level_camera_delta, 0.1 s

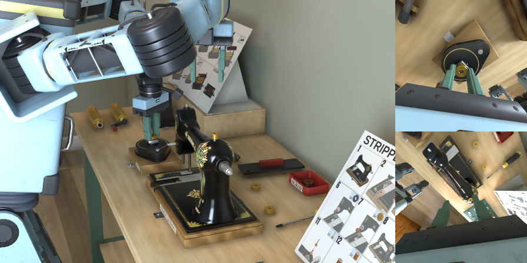R 20 345 1269, -1 100 0, 99 1 -11, 50. L -135 611 1602, 0 100 0, -56 0 -83, 26. Base. Camera 696, 0 35 94, 100 0 0

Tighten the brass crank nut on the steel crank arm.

R500500500 L500501500500551500474 B500500500
